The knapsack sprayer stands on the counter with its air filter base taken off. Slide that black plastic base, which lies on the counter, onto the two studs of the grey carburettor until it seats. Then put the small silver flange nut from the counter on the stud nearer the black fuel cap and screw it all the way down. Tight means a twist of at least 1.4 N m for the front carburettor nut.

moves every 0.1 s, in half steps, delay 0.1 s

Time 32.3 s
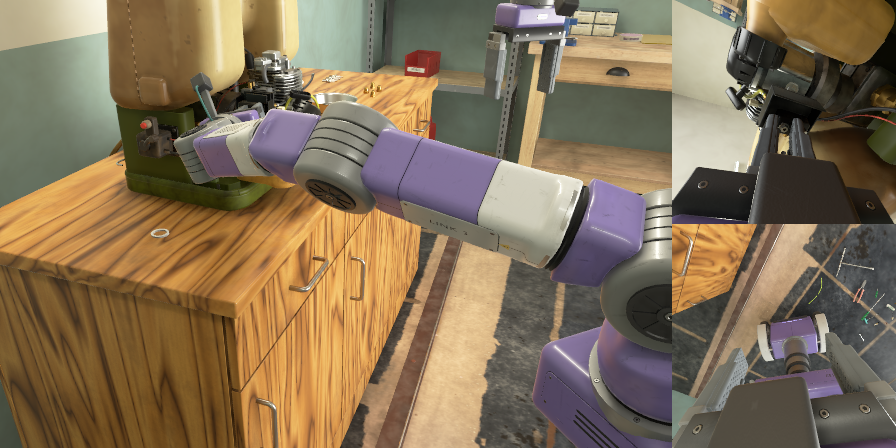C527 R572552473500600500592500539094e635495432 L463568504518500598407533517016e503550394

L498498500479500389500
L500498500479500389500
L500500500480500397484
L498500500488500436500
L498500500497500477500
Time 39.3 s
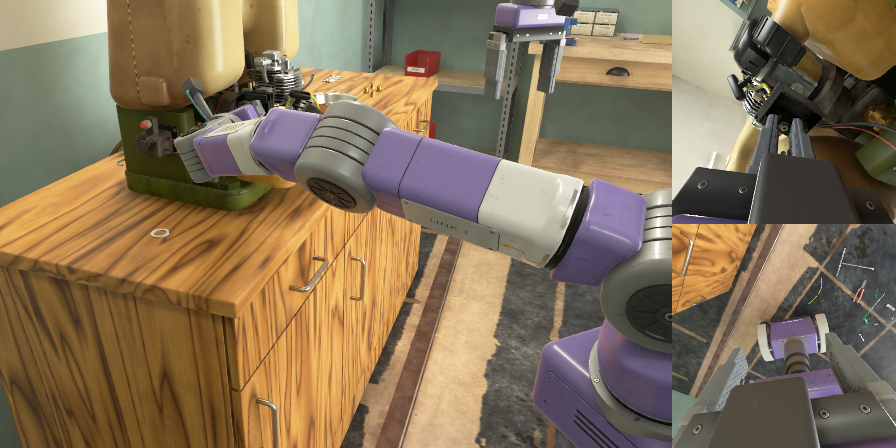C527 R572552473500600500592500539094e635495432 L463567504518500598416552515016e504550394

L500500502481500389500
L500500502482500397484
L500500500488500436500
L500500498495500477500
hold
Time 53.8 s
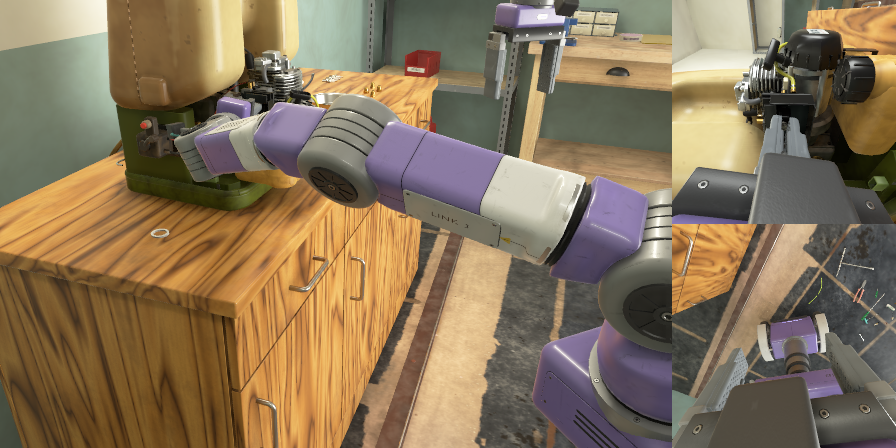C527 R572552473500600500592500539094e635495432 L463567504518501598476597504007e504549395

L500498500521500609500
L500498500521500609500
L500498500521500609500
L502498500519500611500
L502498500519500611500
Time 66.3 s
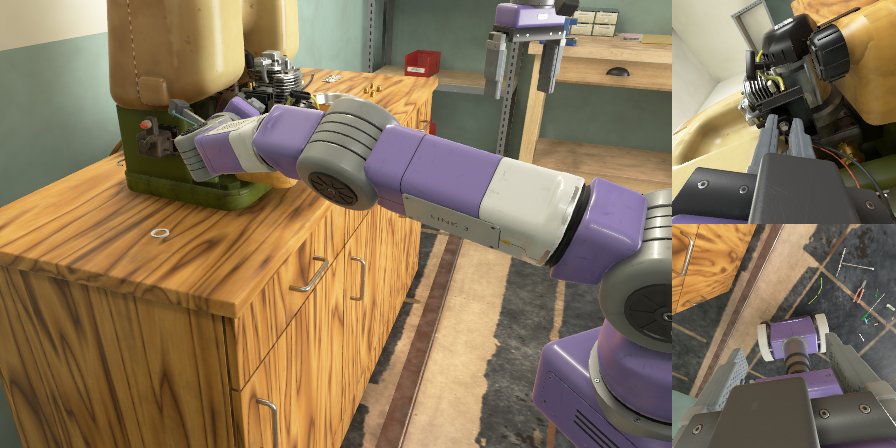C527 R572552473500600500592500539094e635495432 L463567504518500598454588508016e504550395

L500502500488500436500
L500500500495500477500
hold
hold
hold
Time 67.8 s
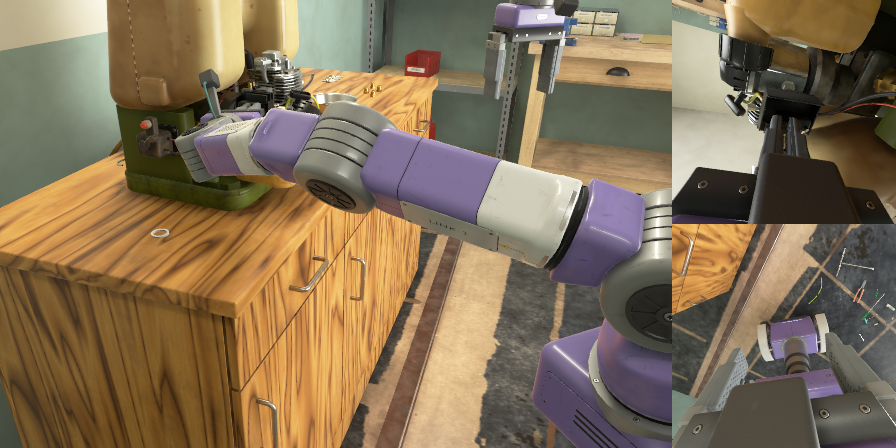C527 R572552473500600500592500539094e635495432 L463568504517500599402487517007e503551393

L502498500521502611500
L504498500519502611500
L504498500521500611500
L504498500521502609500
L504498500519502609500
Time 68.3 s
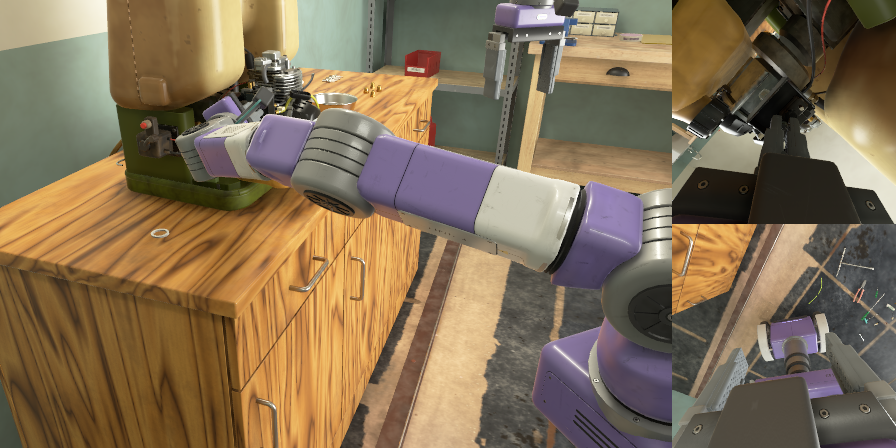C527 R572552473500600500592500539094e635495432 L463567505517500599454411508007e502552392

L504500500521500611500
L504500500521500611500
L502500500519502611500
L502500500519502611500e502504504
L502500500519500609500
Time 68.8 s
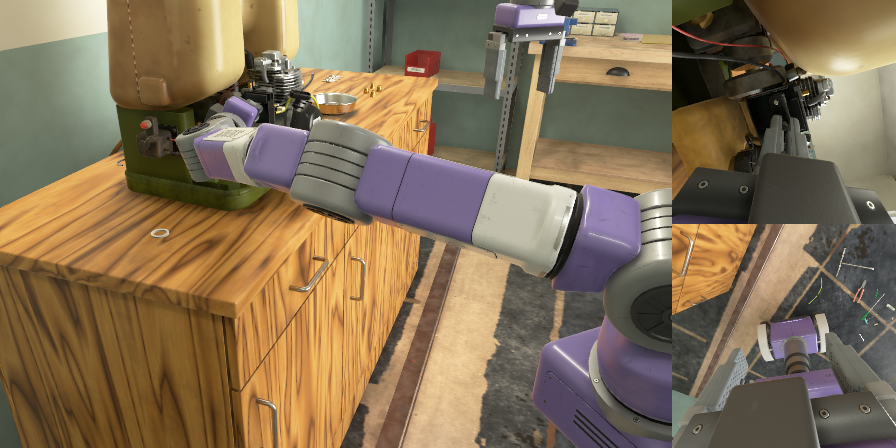C527 R572552473500600500592500539094e635495432 L463567505518500598554416490007e502554391

L502500500519500609500
L502500500519500611500
L502500500521500611500
L502500500521500611500
L502500502519500611500
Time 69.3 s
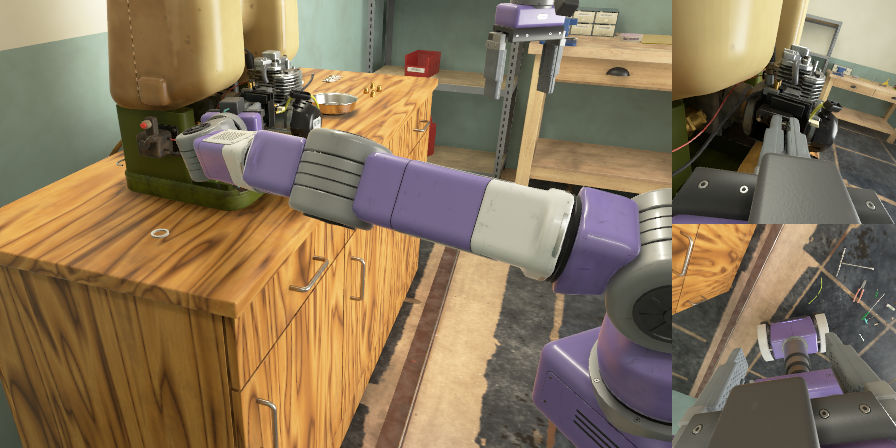C527 R572552473500600500592500539094e635495432 L463567505518500598598506482007e501555391

L502500502519500609500
L502500502518500601500
L502500502512500564500
L502500502505500525500
hold
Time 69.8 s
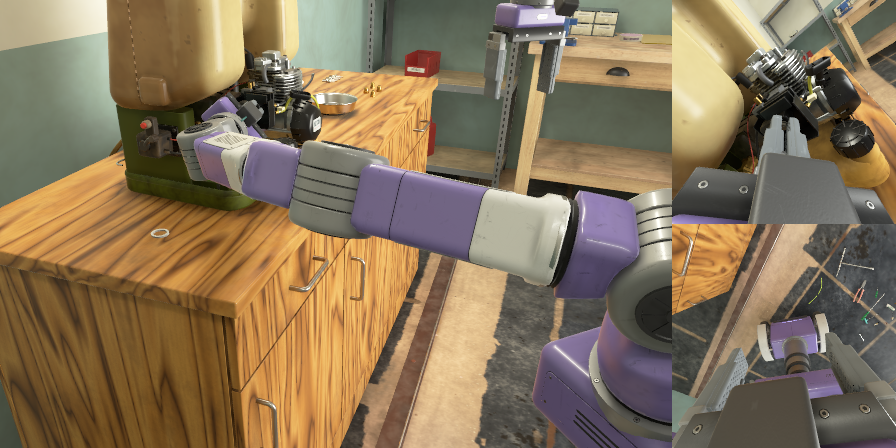C527 R572552473500600500592500539094e635495432 L463567505518500598563577489007e501558390

hold
L502500500500500498510
L502500500500500498509
hold
hold
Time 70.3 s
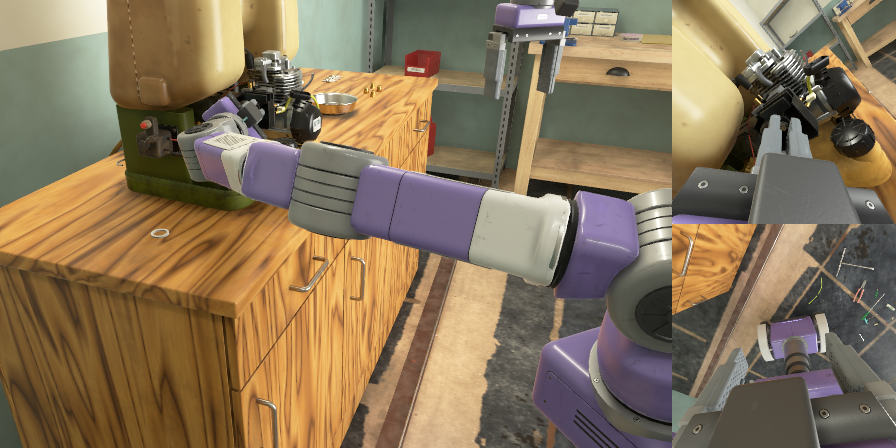C527 R572552473500600500592500539094e635495432 L464567505518500598562578489017e500558390

L498500500497500492500
L498502500492500453500
L498500500485500412500
L500500500481500393500
L500498500479500391500
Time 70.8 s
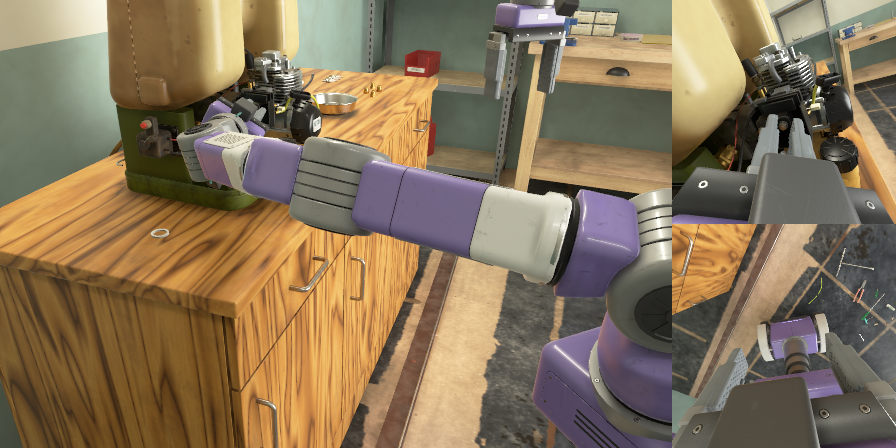C527 R572552473500600500592500539094e635495432 L463567505518500598589542484016e501557390

L502502500479500389500
L500500500481500389500
L500500500481500391500
L498500500481500391500
L500500500479500389500
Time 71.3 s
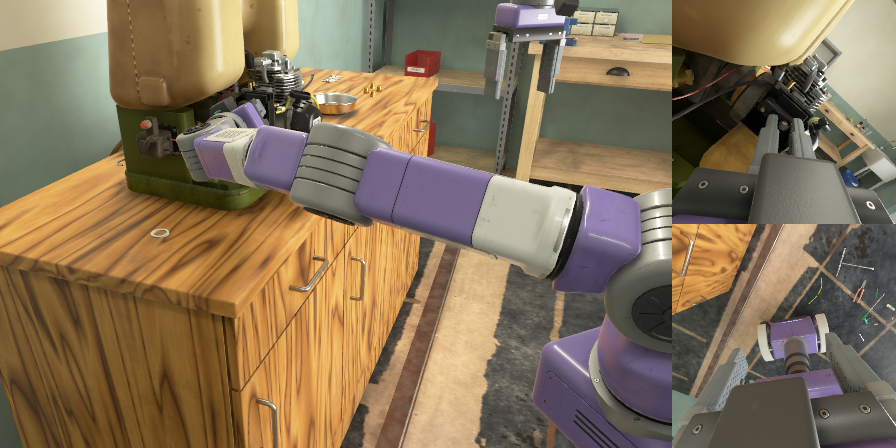C527 R572552473500600500592500539094e635495432 L463567505518500598580442486016e502554391

L500500500479500389500
L500500500481500389500
L500500500481500389500
L500498502481500391500
L502498502481500391500
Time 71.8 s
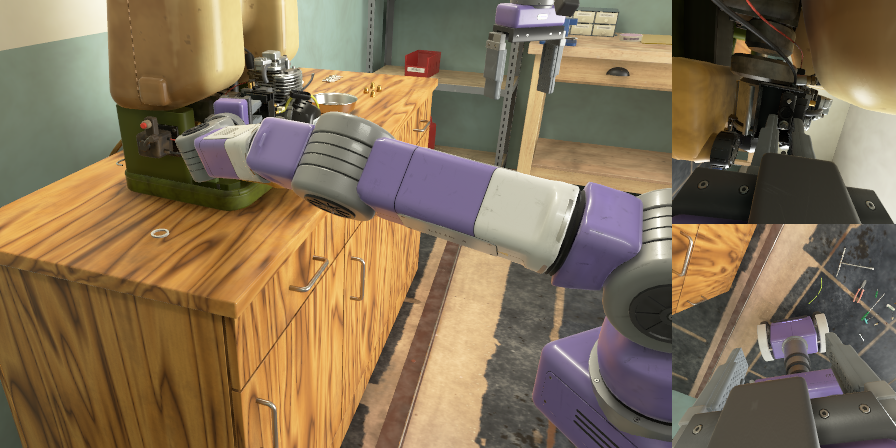C527 R572552473500600500592500539094e635495432 L463567505518500598489401502016e502553392

L500502500479500389500
L500502500479500389500
L500500500481500389500
L502500500481500391500
L500500500479500391500
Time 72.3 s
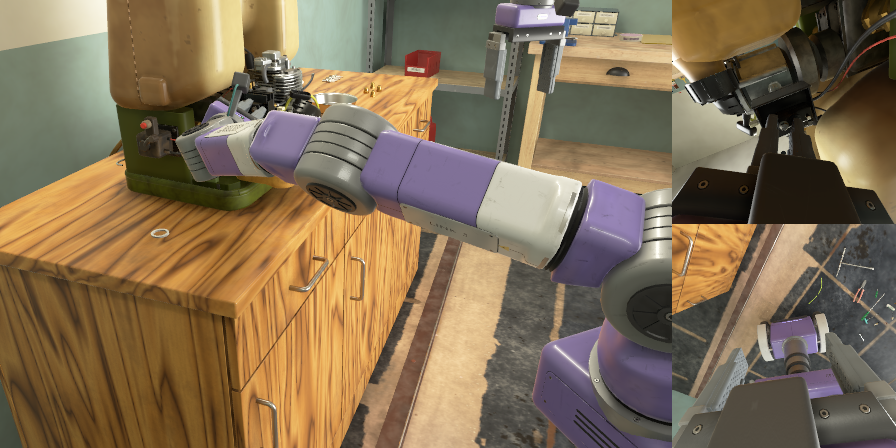C527 R572552473500600500592500539094e635495432 L463567505518500598409461516016e503551394

L498500500479500389500
L498500500481500389500
L500500500481500391500
L502500500479500391500
L500500500479500389500
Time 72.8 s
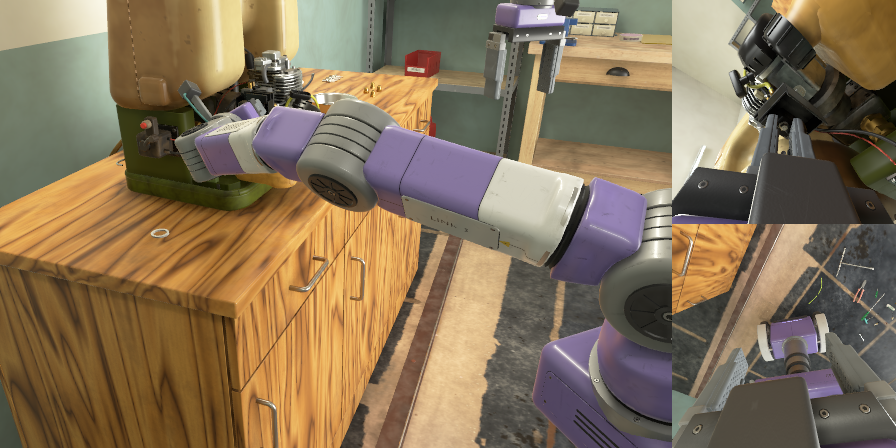C527 R572552473500600500592500539094e635495432 L463567505518500598422561514016e504550395

L500500500479498389500
L500500500482500397484
L500498500490500436500
L500502500495500477500
hold
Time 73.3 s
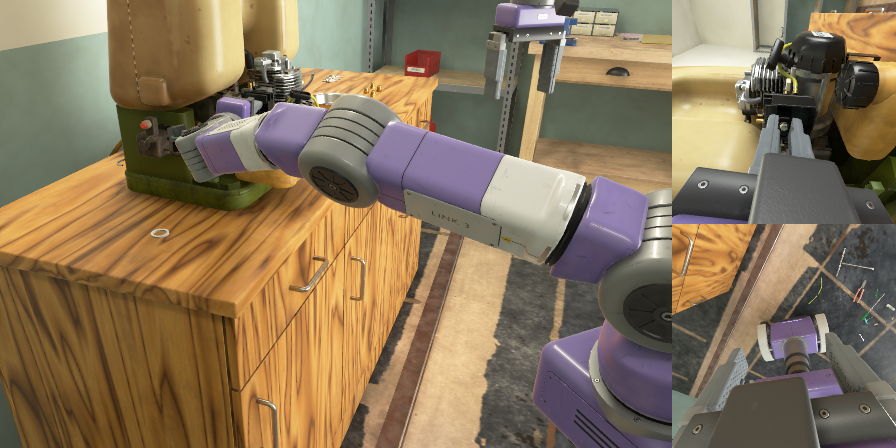C527 R572552473500600500592500539094e635495432 L463567505518500598491600502008e505549396

hold
hold
L500498500501500508500
L500498500509500545500
L500498500515500588500
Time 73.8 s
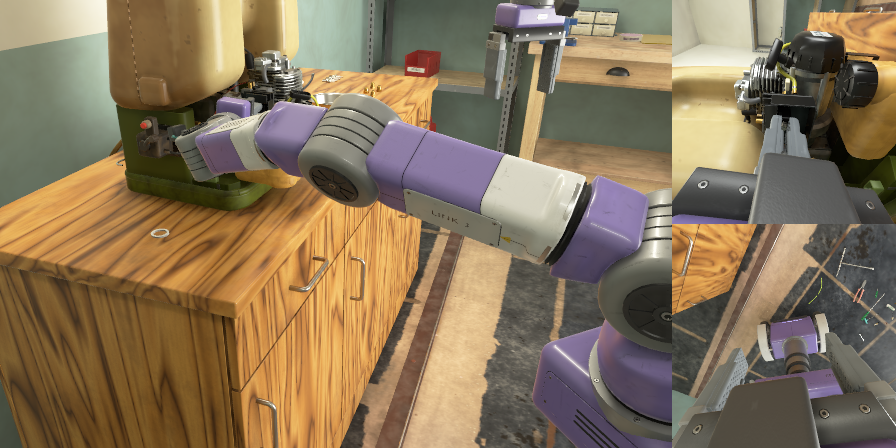C527 R572552473500600500592500539094e635495432 L463567505518501598484599502007e505549396

L500498500519500607500
L500498500521500609500
L502498500521500611500
L502498500521500611500
L502498500521502611500
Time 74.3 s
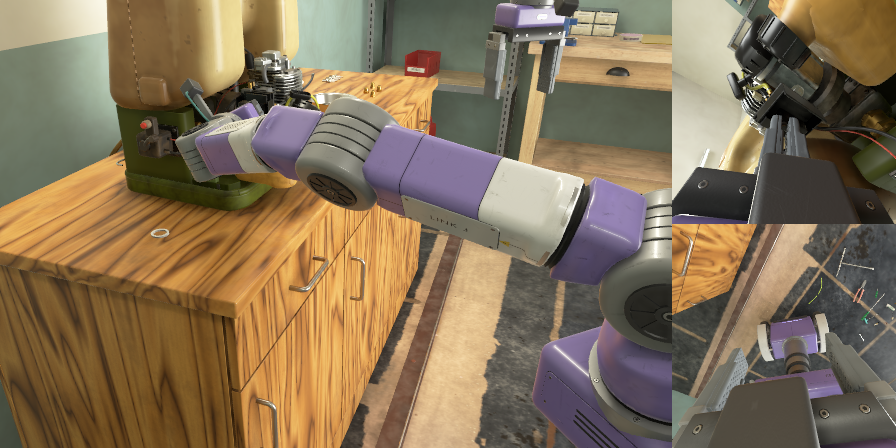C527 R572552473500600500592500539094e635495432 L463568505517500599409538516007e504550394

L502498500521502609500
L502498500521500609500
L502498500521500611500
L502498500519500611500
L504498500519500611500
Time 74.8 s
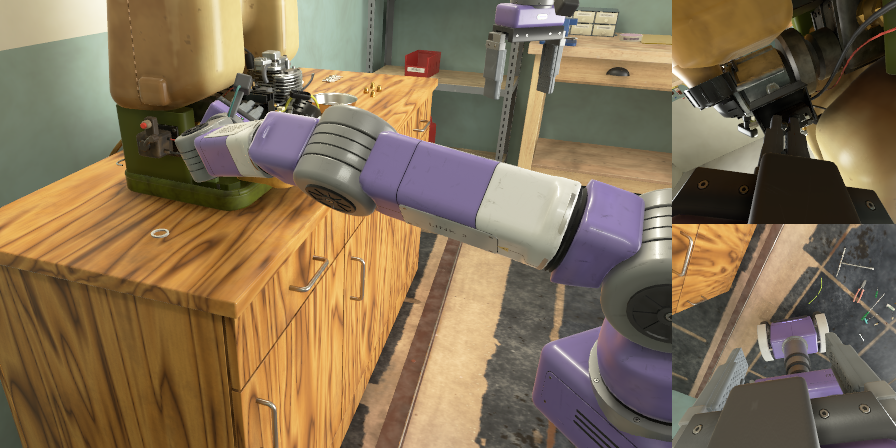C527 R572552473500600500592500539094e635495432 L463568505517500598423438514007e503551394

L504498500521502611500
L504498500521502609500
L504500500521502609500
L504500500519500611500
L502500500519500611500
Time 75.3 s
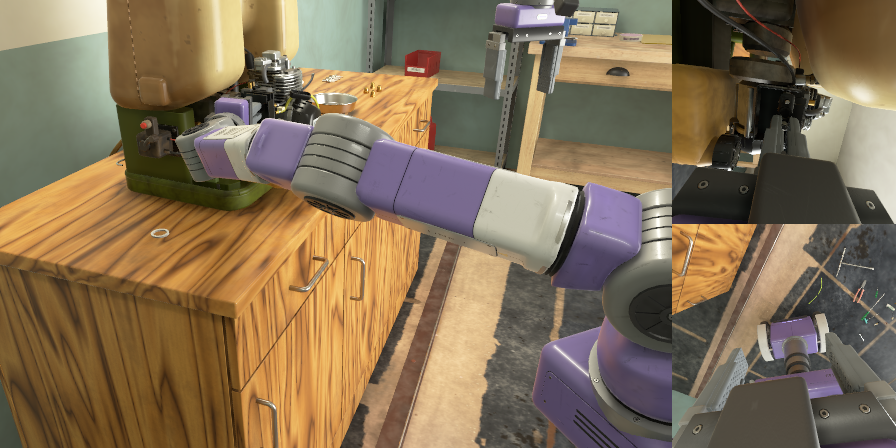C527 R572552473500600500592500539094e635495432 L463567505517500598515401497007e502553392

L502500500519502611500
L502500500519502611500
L502500500519500609500
L502500500521500609500
L502500500521500611500
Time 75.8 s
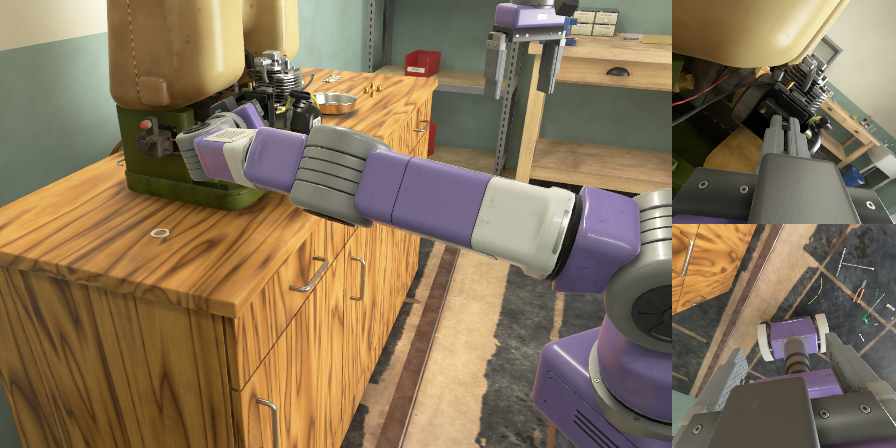C527 R572552473500600500592500539094e635495432 L463567505517500598592464484007e502555391

L502500500519500611500
L502500500519500611500
L502500502521500611500
L502500502520500603500
L502500502510500564500
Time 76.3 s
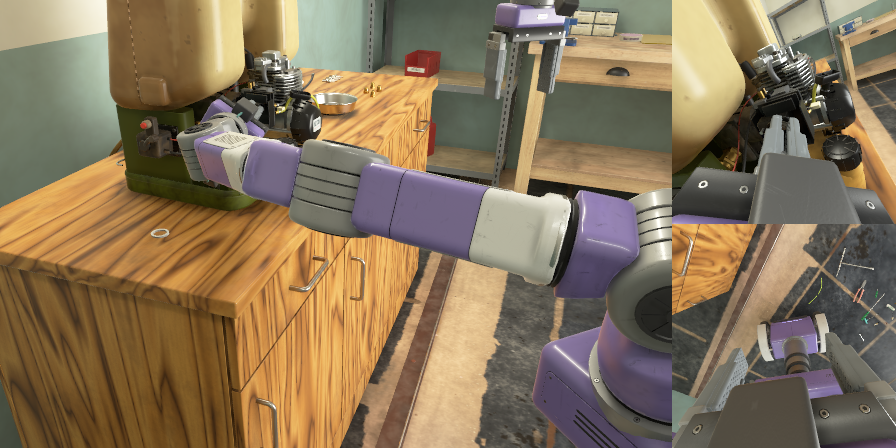C527 R572552473500600500592500539094e635495432 L463567505517500598576564487007e501558390

L502500500503500523500
hold
hold
L502500502500500498510
L502500502500500498509
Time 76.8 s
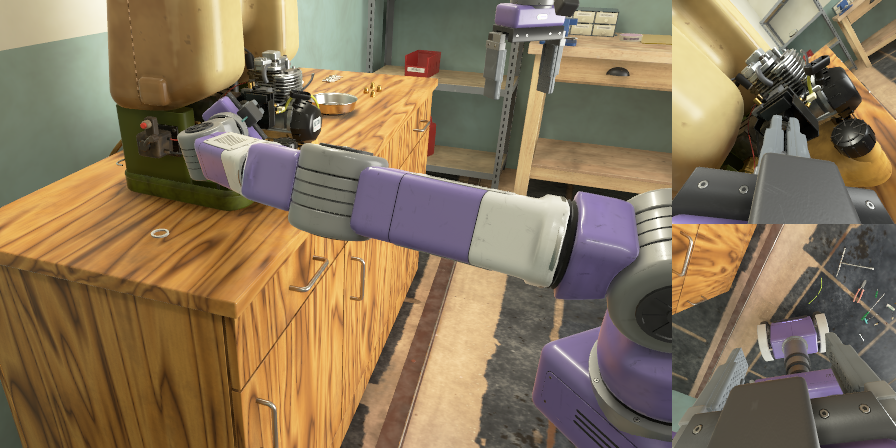C527 R572552473500600500592500539094e635495432 L463567505517500599562577489007e500558389

hold
hold
hold
L498500500500500500500
L498500498499500492500
L500502498491500455500
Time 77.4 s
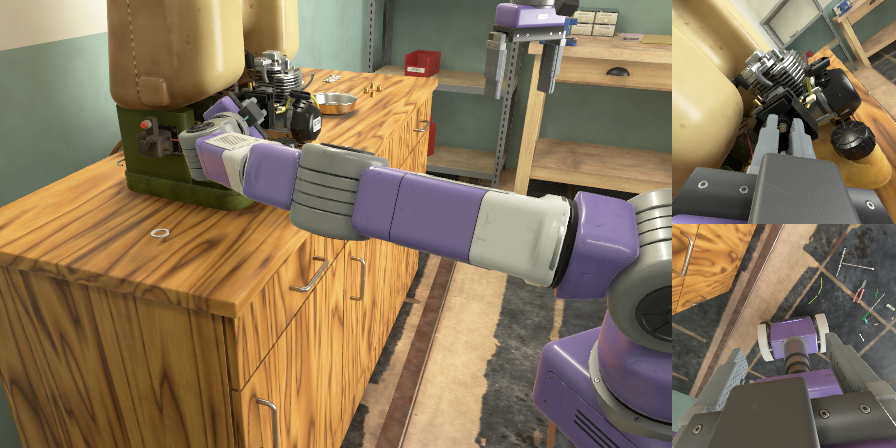C527 R572552473500600500592500539094e635495432 L463567505517500598563577489016e501558390

L500500500484500413500
L500498500481500393500
L498500500479500389500
L500500500481500389500
L500500500481500391500
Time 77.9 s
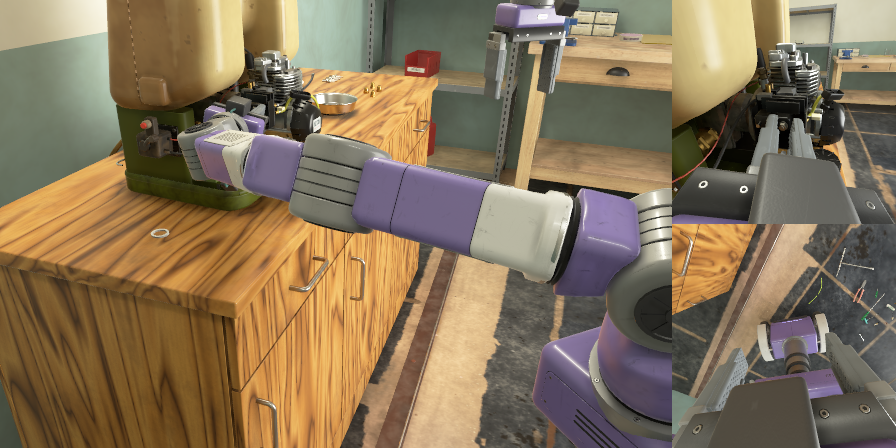C527 R572552473500600500592500539094e635495432 L463567505518500598598511483016e501556390

L500500500481500391500
L500500500479500391500
L500500500479500389500
L500500500481500389500
L500500500481500389500
